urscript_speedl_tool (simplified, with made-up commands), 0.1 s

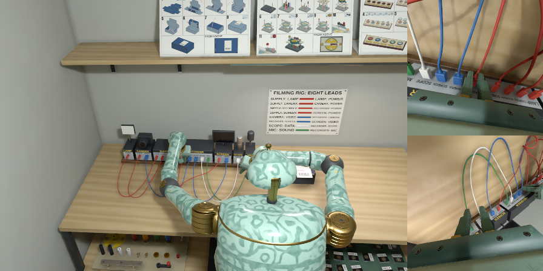R 150 1125 1302, -34 82 45, -88 -45 15, 21. L -169 1200 1512, 5 94 35, -99 1 12, 11. Base. Camera 1262, -3 57 82, 100 4 0

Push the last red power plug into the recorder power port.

right: speedl(in_tool([0.000, 0.000, 0.000, 0.00, 0.00, 0.00]), a=5)
right: rq_move(207)
left: speedl(in_tool([-0.021, 0.005, 0.007, 0.00, 0.00, 0.00]), a=5)
left: rq_move(255)
set_base([0.000, 0.000, 0.00])
